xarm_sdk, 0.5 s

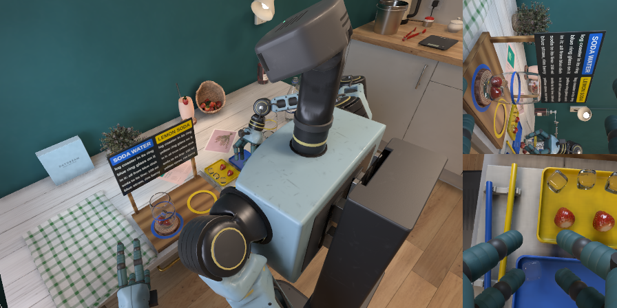R 416 -236 80, 1 50 -87, 100 -2 0, 26, tips 19 -21 131, 19 21 131, -19 21 131, -19 -21 131. L 312 308 166, 86 -51 -7, 3 -8 100, 112, tips 19 66 131, 19 -66 131, -19 -66 131, -19 66 131. Base. Camera -126 384 823, 53 -54 -65, -73 -68 -4
right.set_servo_cartesian([416.1, -235.7, 80.2, 179.9, -29.9, 89.0])
right.set_gripper_position(198)
right.move_thumb(18.6, -21.1, 131.2)
right.move_index(18.6, 21.1, 131.3)
right.move_middle(-18.6, 21.0, 130.9)
right.move_ring(-18.6, -21.0, 131.3)
left.set_servo_cartesian([311.9, 308.1, 166.3, 94.0, -2.9, 59.2])
left.set_gripper_position(850)
left.move_thumb(18.6, 66.1, 131.1)
left.move_index(18.6, -66.1, 131.0)
left.move_middle(-18.6, -66.1, 131.0)
left.move_ring(-18.6, 66.1, 131.0)
base.move(0.0, 0.0, 0.0)

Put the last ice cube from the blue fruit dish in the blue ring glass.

right.set_servo_cartesian([417.4, -238.5, 77.8, 180.1, -29.9, 70.8])
right.set_gripper_position(199)
right.move_thumb(18.6, -21.3, 131.3)
right.move_index(18.6, 20.6, 131.2)
right.move_middle(-18.6, 20.9, 130.9)
right.move_ring(-18.6, -21.3, 131.4)
left.set_servo_cartesian([311.8, 308.0, 166.4, 93.9, -3.0, 59.2])
base.move(-0.2, -0.2, 0.0)
